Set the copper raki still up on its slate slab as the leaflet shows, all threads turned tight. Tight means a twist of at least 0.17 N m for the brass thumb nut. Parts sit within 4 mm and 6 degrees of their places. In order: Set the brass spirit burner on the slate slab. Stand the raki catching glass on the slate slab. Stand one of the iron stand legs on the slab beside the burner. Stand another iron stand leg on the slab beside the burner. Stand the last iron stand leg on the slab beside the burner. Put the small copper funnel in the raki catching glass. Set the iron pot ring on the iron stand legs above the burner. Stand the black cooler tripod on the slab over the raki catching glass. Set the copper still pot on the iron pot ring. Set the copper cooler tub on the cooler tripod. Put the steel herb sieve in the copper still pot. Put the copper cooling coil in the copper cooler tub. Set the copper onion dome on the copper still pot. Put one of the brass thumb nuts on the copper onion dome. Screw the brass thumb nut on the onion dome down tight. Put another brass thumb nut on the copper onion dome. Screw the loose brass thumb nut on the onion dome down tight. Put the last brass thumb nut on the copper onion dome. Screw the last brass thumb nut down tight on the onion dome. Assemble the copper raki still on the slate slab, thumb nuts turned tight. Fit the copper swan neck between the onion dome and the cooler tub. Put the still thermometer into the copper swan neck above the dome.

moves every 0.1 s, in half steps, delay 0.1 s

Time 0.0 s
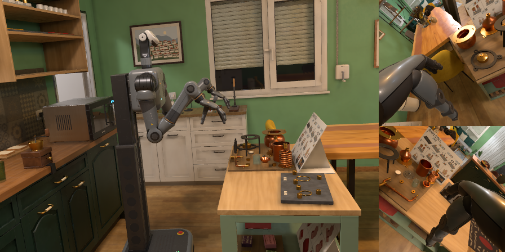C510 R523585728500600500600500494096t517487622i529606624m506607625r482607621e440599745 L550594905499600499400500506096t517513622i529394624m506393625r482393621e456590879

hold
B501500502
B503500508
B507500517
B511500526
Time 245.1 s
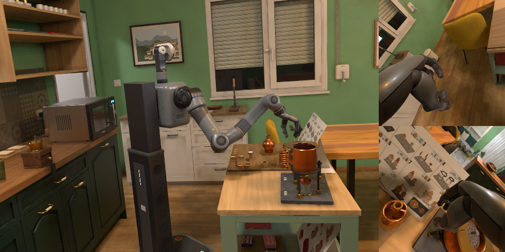C510 R625610713498600499600502495028t517524624i526569625m506569625r487541567e527608696 L489596906500600499418499442017t517477608i526431609m506456575r487460567e411603856

R492538588
R493538573500498500500
R496536546
R499528520
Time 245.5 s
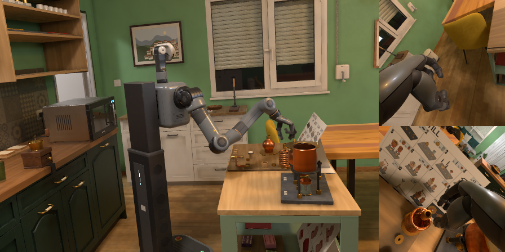C510 R623618733499600499600501497028t517524624i526569625m506569625r487541567e526611703 L489595906500600499418499442017t517477608i526431609m506456575r487460567e411603856

R499514504
hold
hold
hold
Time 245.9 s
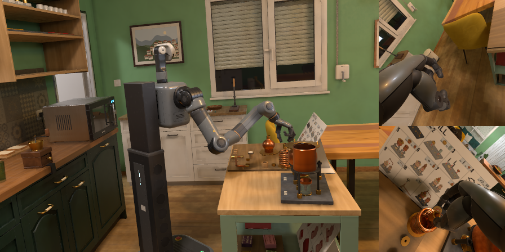C510 R623622737499600499600501498028t517524624i526569625m506569625r487541567e525612704 L489595906500600499418499442017t517477608i526431609m506456575r487460567e411603856

hold
R500514500502498499500t500496500i500504500m500504500
R499528498
R499534498
R500528500
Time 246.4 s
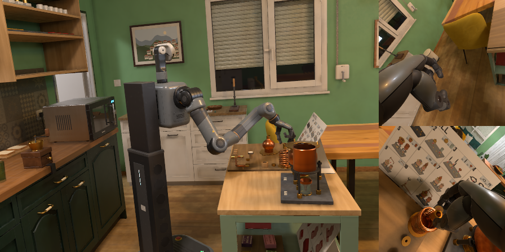C510 R623626737499600500600501498034t517522624i526572625m506572625r487541567e524613704 L489595906500600499418499442017t517477608i526431609m506456575r487460567e411603856

R501518502
R498506501
hold
hold
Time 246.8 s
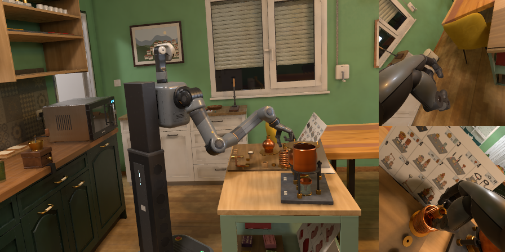C510 R623630737499600500600501498036t517521624i526573625m506573625r487541567e522613704 L489595906500600499418499442017t517477608i526431609m506456575r487460567e411603856

Rt500504500i500496500m500497500
Rt500506500i499494500m500495500
Ri499494500m500495500
Rt500505500i499493500m500495500
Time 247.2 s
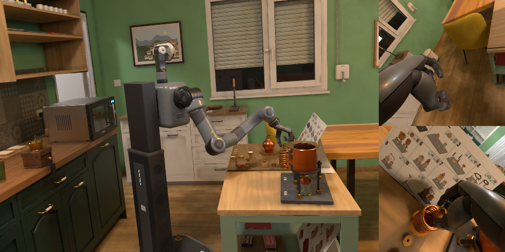C510 R623629737499600500600501498028t517524624i526569625m506570625r487541567e522613704 L489595906500600499418499442017t517477608i526431609m506456575r487460567e411603856

Rt500504500i499493500m500495500
Rt500504500i499493500m500495500
Rt500499500i499493499m500495500
Ri500498499m500495500
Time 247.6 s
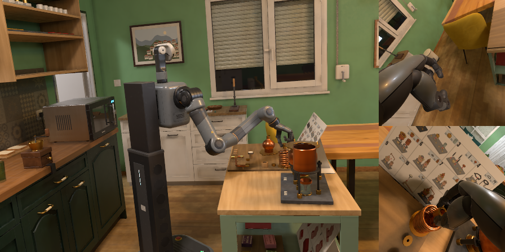C510 R623629737499600500600501498019t517528624i525563626m506564625r487541567e522613704 L489595906500600499418499442017t517477608i526431609m506456575r487460567e411603856

Rm500495500
Rm500495500
R500500500t501508499i500495499m500497499
Rt502524493i499488496m500491495r500500498
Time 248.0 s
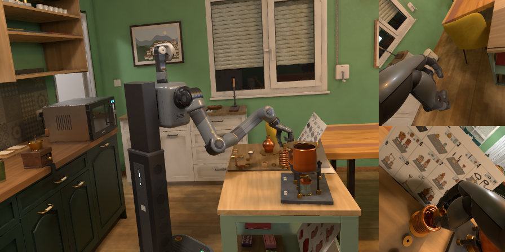C510 R623629737499600500600501498018t516526624i525562625m506560625r487541567e522613704 L489595906500600499418499442017t517477608i526431609m506456575r487460567e411603856

Rt503527491i499487495m500490494r500500497
Rt503529489i499486494m500488493
Rt504530488i499485494m500487493r500500497
Rr500500497
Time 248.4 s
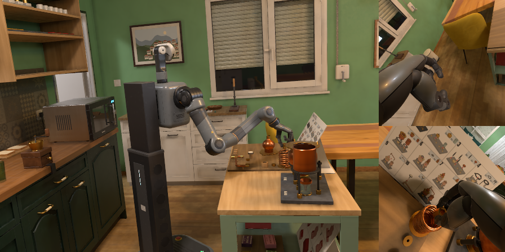C510 R623630737499600500600501499014t516529623i525560624m506559624r487541564e522613704 L489595906500600499418499442017t517477608i526431609m506456575r487460567e411603856

hold
Ri499484494r500500497
hold
hold
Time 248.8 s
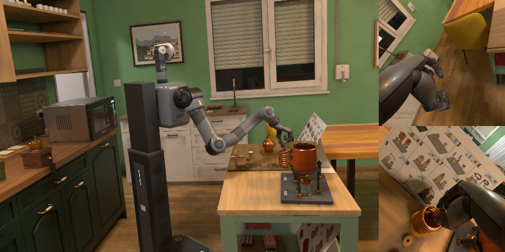C510 R623629737499600500600501498014t516529623i525560624m506559624r487541560e522613704 L489595906500600499418499442017t517477608i526431609m506456575r487460567e411603856

Rt504528489r500501497
hold
hold
R500472500
R500442500500502500500r500501499
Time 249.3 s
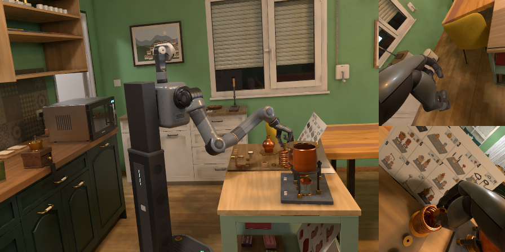C510 R623629737499600500600501498014t516529623i525561624m506559624r487542557e522613704 L489595906500600499418499442017t517477608i526431609m506456575r487460567e411603856

R500410500500504500500t504530487i499483493m500486493e539482501
R499390498500506500500t505534485i498481492m500484492
R501382496500508500500t505537482i498479491m500482490
R502388489500508500500t506539481i498477490
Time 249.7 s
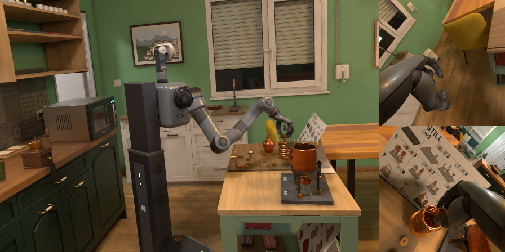C510 R623613737499600500600501496014t517530623i525561625m506559624r486543556e529610704 L489595906500600499418499442017t517477608i526431609m506456575r487460567e411603856

R508396469500508500500m500481489
R512404451500508500500
R516416432500508500500
R520428420500508500500
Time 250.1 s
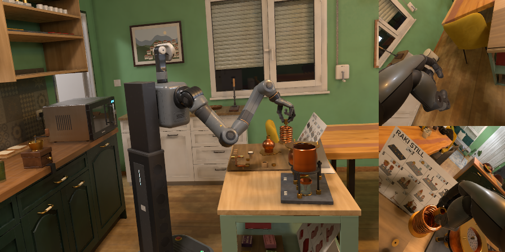C510 R625591731499600500599501490013t517530623i525561625m506559624r486543556e541603706 L489596907500600499418499442017t517477608i526431609m506456575r487460567e411603856

R520442416500508500500
R518454421500506500500
R513468442
R510480462499502498500
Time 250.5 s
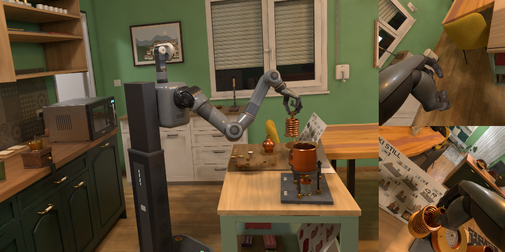C510 R629578714499600501599501484013t517530623i525561625m506559624r486543556e547595702 L489595906500600499418499442017t517477608i526431609m506456575r487460567e411603856

R509480461497504499500
R510474445498506501500
R510466424500506500500
R508460405500506500500
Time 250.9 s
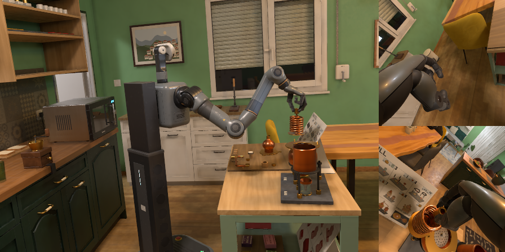C510 R632574704499600500598501482013t517530623i525561625m506559624r486543556e549591699 L489596907500600499418499442017t517477608i526431609m506456575r487460567e411603856

R503456399499508498500e507462461
R497456399499508498500e503462461
R489456400500508500500
R485454401500508500500
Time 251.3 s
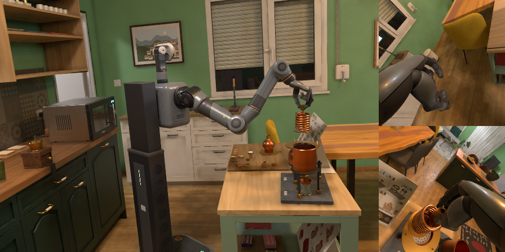C510 R633567685499600501597501477013t517530623i525561625m506559624r486543556e551584691 L489595906500600499418499442017t517477608i526431609m506456575r487460567e411603856

R478456406497508499500
R474458412497508499500
R477468432
R483476453500504500500
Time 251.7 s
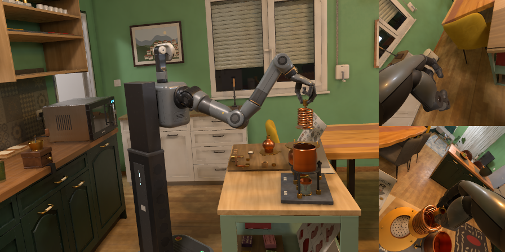C510 R629557662499600501596501471013t517530623i525561625m506559624r486543556e551576684 L489595906500600499418499442017t517477608i526431609m506456575r487460567e411603856

R484482463
R483482459500504500500
R474476439498506501500
R465474417498508501500
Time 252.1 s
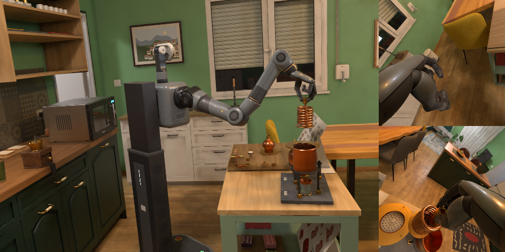C510 R626553653499600501595501469013t517530623i525561625m506559624r486543556e550572681 L489595906500600499418499442017t517477608i526431609m506456575r487460567e411603856

R459486404499508498500
R461510410499510498500
R474550441498510501500
R491582476498508501500
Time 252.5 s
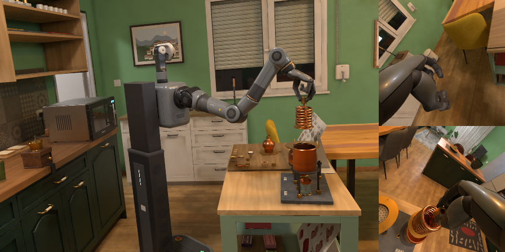C510 R617551633500600501593500462013t517530623i525561625m506559624r486543556e548568676 L489595906500600499418499442017t517477608i526431609m506456575r487460567e411603856

R499584496500506500500e477562508
R501560502500504500500
R499530503
hold
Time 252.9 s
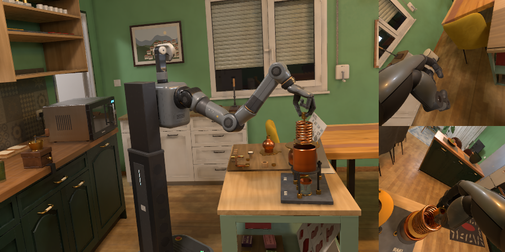C510 R616567630500600501591500458013t517530623i525561625m506559624r486543556e543579678 L490596906499600499418499442017t517477608i526431609m506456575r487460567e411603856

hold
hold
hold
hold
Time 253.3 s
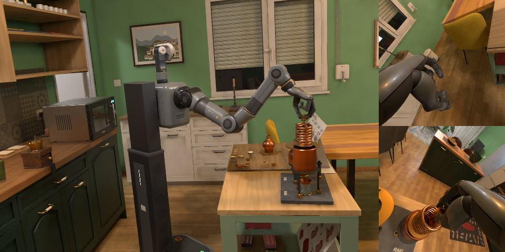C510 R616568630500600501591500458013t517530623i525561625m506559624r486543556e543580678 L489595906500600499418499442017t517477608i526431609m506456575r487460567e411603856

hold
hold
hold
R498496501t505538481
R498494501
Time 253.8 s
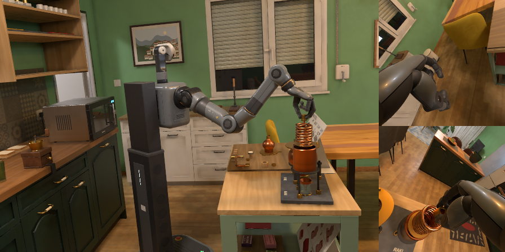C510 R616569630500600501591500458013t517530623i525561625m506559624r486543556e543580678 L489595906500600499418499442017t517477608i526431609m506456575r487460567e411603856

hold
hold
hold
R497510503497500499500
R497522503496500495500
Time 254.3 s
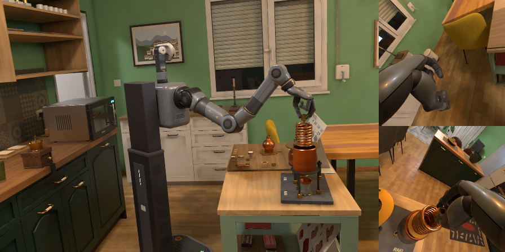C510 R616568630500600501591500458013t516530623i525561625m506559624r486543556e543580678 L489595906500600499418499442017t517477608i526431609m506456575r487460567e411603856

R498536501497500497500
R498544501
R498550501
R498552501
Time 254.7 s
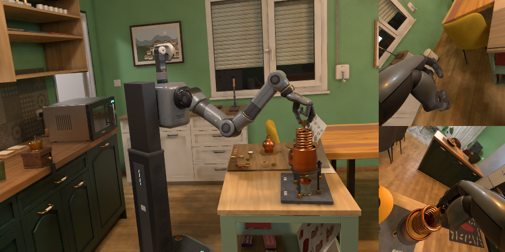C510 R616576630502600498591498458013t516531623i525561625m506559624r486543556e540586680 L489595906500600499418499442017t517477608i526431609m506456575r487460567e411603856

R498544501
R498536501
R498540501
R498550501
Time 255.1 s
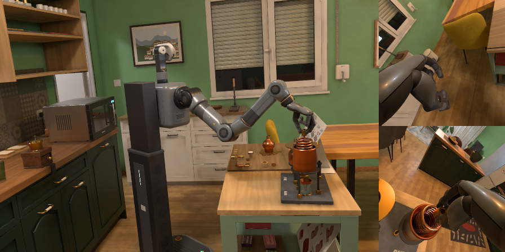C510 R616586630502600499591498458013t516531623i525561625m506559624r486543556e537592682 L489595906500600499418499442017t517477608i526431609m506456575r487460567e411603856

R498544501
R500528500
R500512500
R499502503
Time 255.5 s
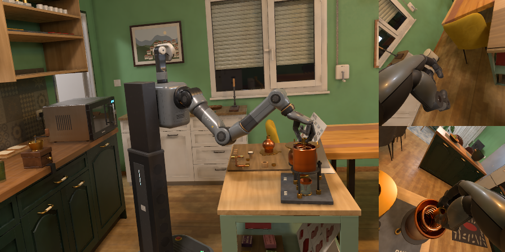C510 R616595630502600499591498458013t516531623i525561625m506559624r486543556e534596684 L489595906500600499418499442017t517477608i526431609m506456575r487460567e411603856

hold
hold
R500500500t504529488i499482493m500485492
Rt501510497i500494498m500495498
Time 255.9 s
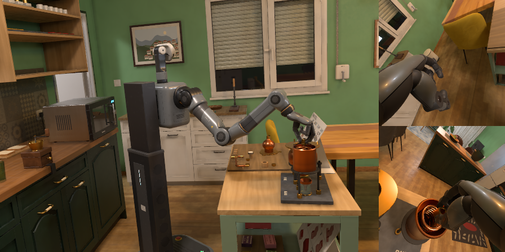C510 R616596630502600498591498458013t516530623i525561625m506559624r486543556e534597685 L489595906500600499418499442017t517477608i526431609m506456575r487460567e411603856

Rt500499500i500501500m500501500
Rt500499500
R500500500t500499500i500502500m500502500
Rt500499500i500502500m500502500
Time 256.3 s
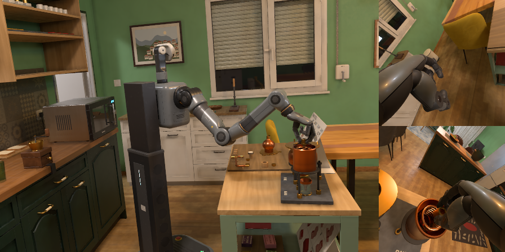C510 R616596630502600498591498458017t516528623i525562625m506560625r486543556e534597685 L489595906500600499418499442017t517477608i526431609m506456575r487460567e411603856

Rt500496500i501505500m500507500r500499502
Rt500491500i501510500m500512500r500499505
Rt501492500m500510500r500497506
Rt501496500r500498506
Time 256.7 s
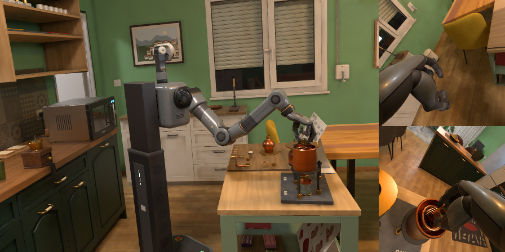C510 R616596630502600499591498458027t516524623i525568625m506567625r487542558e534597685 L489595906500600499418499442017t517477608i526431609m506456575r487460566e411603856

Rr500499505
Rt500501500r500500504
hold
hold
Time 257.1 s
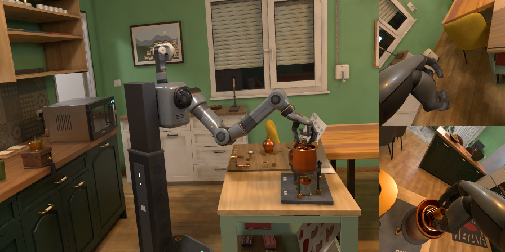C510 R616596630502600499591498458037t517520623i526573625m506573625r487540565e534597685 L489595906500600499418499442017t517477608i526431609m506456575r487460567e411603856

hold
Rr500500501
R500494500
R500472500
R499452504
R498448529500498500500
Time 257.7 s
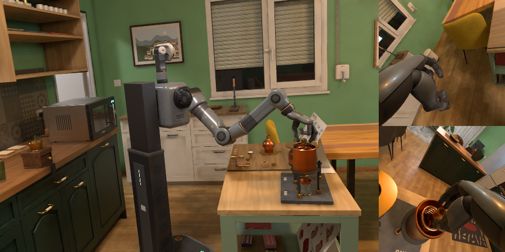C510 R616594630502600499591498458037t517520623i526573625m506573625r487540567e535596684 L489595906500600499418499442017t517477608i526431609m506456575r487460567e411603856

R498462558500496500500
R501488585500494500500
R502512599
R500524604501496502500
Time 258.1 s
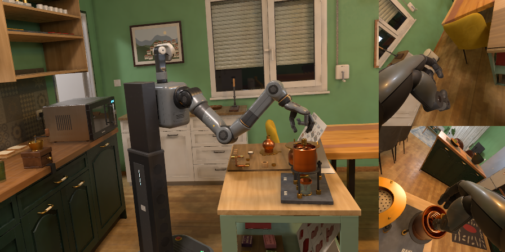C510 R616586641502600498592498461037t517520623i526573625m506573625r487540567e537596687 L489595906500600499418499442017t517477608i526431609m506456575r487460566e411603856

R500526604501494502500
R499526603
R499526603503496501500
R500526604503494501500
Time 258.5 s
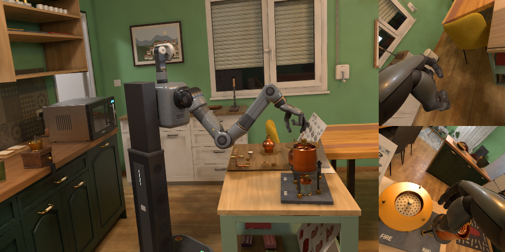C510 R616591664501600498593498464037t517520623i526573625m506573625r487540567e534605697 L489595906500600499418499442017t517477608i526431609m506456575r487460567e411603856

R502524604e481524537
R502524604501496502500
R499526603501494502500
R500526604502494499500
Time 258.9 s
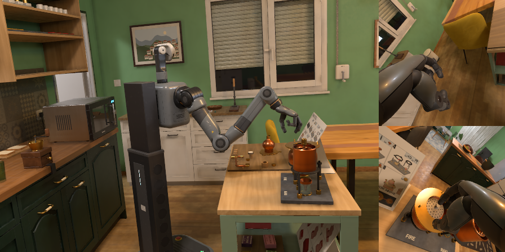C510 R616597687501600498594499467037t517520623i526573625m506573625r487540567e530610705 L489595906500600499418499442017t517477608i526431609m506456575r487460567e411603856

R502524604502494499500
R502524604
R500526604501496502500
R500526604501494502500
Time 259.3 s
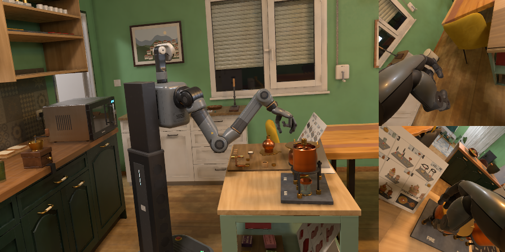C510 R616602709501600499596499470037t517520623i526573625m506573625r487540567e527614714 L489595906500600499418499442017t517477608i526431609m506456575r487460567e411603856

R499526603
R501526602501496502500
R502526604501494502500
R500524604502494499500e498500530
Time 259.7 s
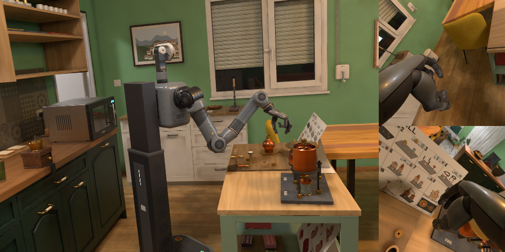C510 R616608732500600499596500474037t517520623i526573625m506573625r487540567e525615723 L489595906500600499418499442017t517477608i526431609m506456575r487460567e411603856

R501524606502496499500e506498511
R500526604500496500500e510496511
R501526602501494502500e508494529
R500524604503494501500e512492527
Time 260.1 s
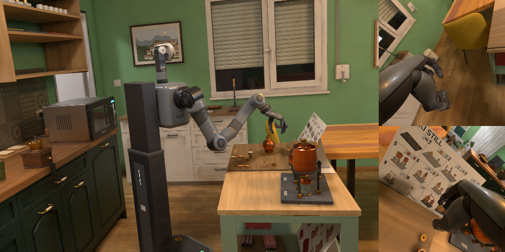C510 R616613754500600499597500477037t517520623i526573625m506573625r487540567e526615727 L489595906500600499418499442017t517477608i526431609m506456575r487460567e411603856

R501524606502496499500e520488520
R500526604500496500500e519488529
R499526603500494500500e516486539
R500524604502494499500e524482532
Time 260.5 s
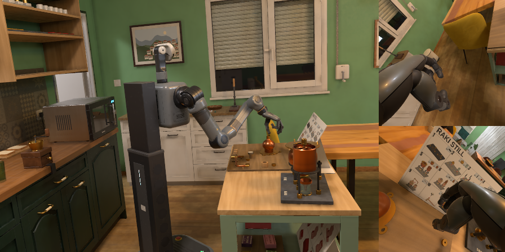C510 R616618774500600499598500480037t517520623i526573625m506573625r487540567e530613734 L489595906500600499418499442017t517477608i526431609m506456575r487460567e411603856

R500524604503496501500e526478535
R500526604503496501500e521476546
R499524603502494499500e525472540
R499518584e524476532
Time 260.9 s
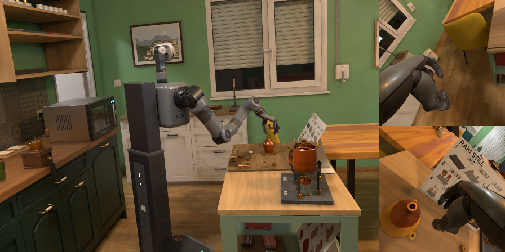C510 R616625800499600499599501484037t517520623i526573625m506573625r487540567e535608742 L489595906500600499418499442017t517477608i526431609m506456575r487460567e411603856

R500512558502498499500
R498508530503498501500
hold
hold
